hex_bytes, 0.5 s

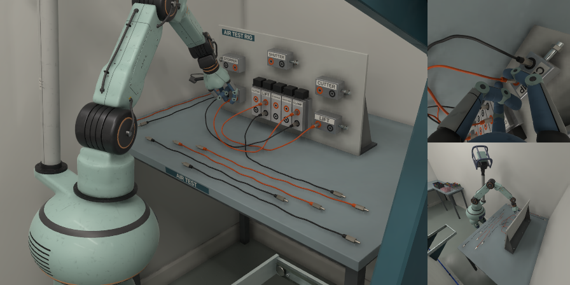R 20 691 1808, 32 90 28, 69 -43 59, 26, tips 0 28 103, 15 8 147, -15 9 147. Base. Camera 778, -2 43 90, 100 4 0

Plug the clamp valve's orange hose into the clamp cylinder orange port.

7FB7CD7FD7E783B785D3D8008008007D47E68008287EA7FF800800800
